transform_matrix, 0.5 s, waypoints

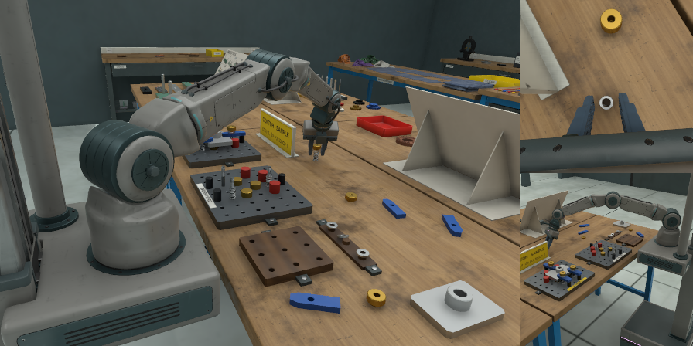R 716 432 35, 19 39 -90, 89 -45 0, 32. Base. Camera 10 -590 460, 40 83 -39, 91 -42 3
matrix: 0.404 0.895 0.189 0.716 0.808 -0.446 0.385 0.432 0.429 -0.003 -0.903 0.035; gripper: 0.032
base: 0.000 0.000 0.000

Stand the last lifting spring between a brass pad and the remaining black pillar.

matrix: 0.404 0.895 0.190 0.716 0.807 -0.447 0.386 0.433 0.430 -0.002 -0.903 0.027; gripper: 0.000
